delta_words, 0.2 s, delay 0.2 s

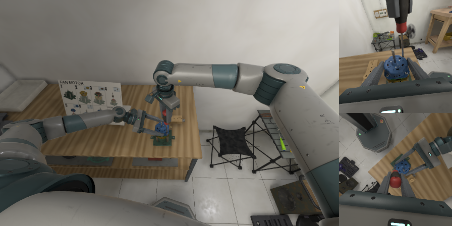R -16 529 399, 0 100 0, -64 0 77, 31. L -45 670 431, 88 47 -2, -2 0 -100, 83. Base. Head 16 51. Camera 1643, 0 78 63, 100 0 0

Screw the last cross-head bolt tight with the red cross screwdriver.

R near 1 ccw 23 close 31 L right 0 tipaway 0 close 10 E501500
